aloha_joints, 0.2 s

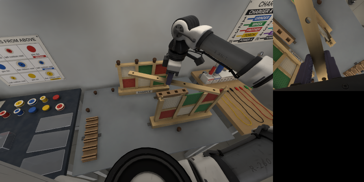R joints 65 106 -72 113 -68 99 -34, 660 -36 1101, 0 1 -100, -100 6 0, 25. Torso joints 665. Base. Head 14 48. Camera 246 19 1455, 65 16 -74, 24 -97 0
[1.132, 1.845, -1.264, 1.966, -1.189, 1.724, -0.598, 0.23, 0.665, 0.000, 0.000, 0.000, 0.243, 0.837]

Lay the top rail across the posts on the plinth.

[1.210, 1.818, -1.266, 1.924, -1.228, 1.754, -0.897, 0.00, 0.664, 0.000, 0.000, 0.000, 0.244, 0.837]
